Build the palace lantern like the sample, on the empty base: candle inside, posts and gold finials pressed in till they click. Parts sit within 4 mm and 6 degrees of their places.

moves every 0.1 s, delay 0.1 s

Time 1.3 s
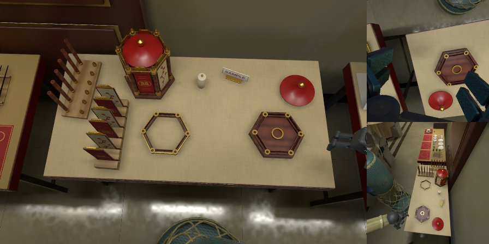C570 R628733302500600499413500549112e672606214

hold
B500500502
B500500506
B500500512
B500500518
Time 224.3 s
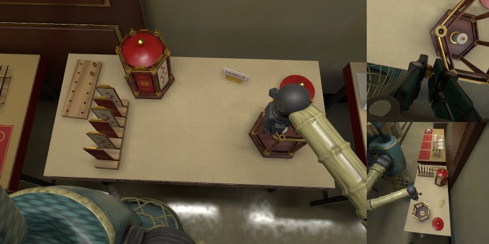C570 R573739325499600501599501487013e614679209

R525519491
R511515496
R502507499
R499501500
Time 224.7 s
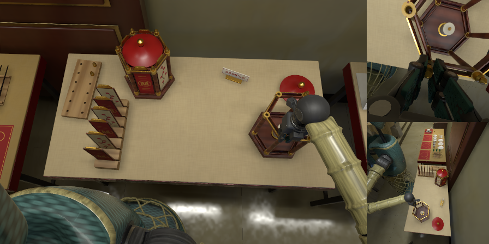C570 R583746321500600500599500487013e614685205

hold
hold
hold
hold
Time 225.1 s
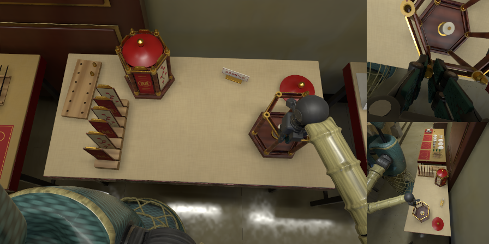C570 R583746321500600500599500487013e613685205

R501503500
R500505500
R499505500
R498505500
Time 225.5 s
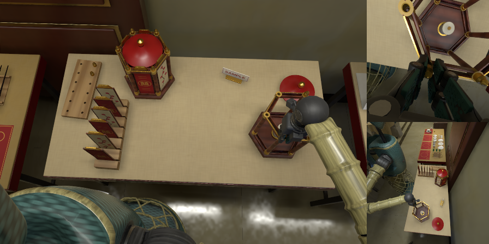C570 R583747321500600500599500487013e614685205

R499506500
R500505500
R500507500
R500509500
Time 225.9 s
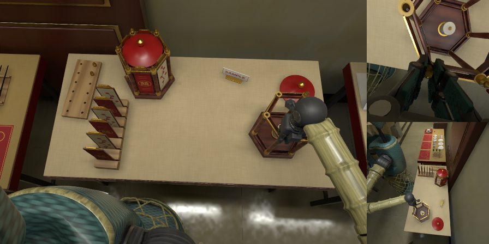C570 R583748321500600500599500487013e614684205

R500512500
R500514500
R501500501
R500500500
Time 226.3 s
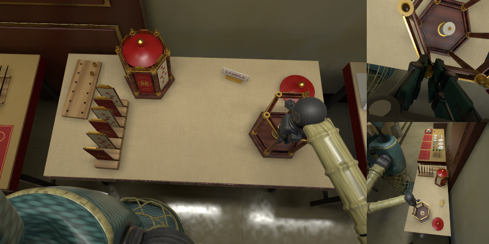C570 R583748321500600500599500487013e614684205

hold
hold
hold
hold
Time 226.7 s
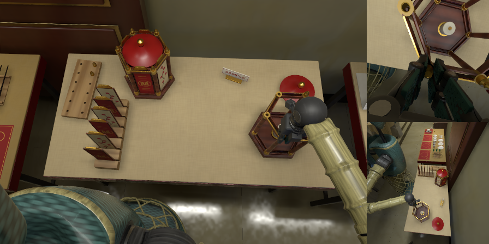C570 R583748321500600500599500487013e614684205

R499500500500500500519
hold
hold
hold
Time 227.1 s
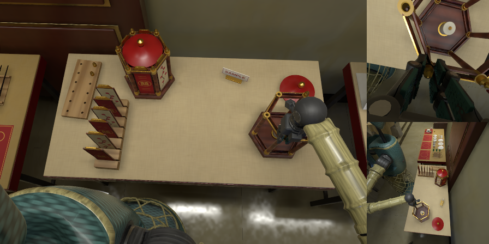C570 R583749321500600500599500487032e614684205

R499498500
R499488500
R497478501
R485475506
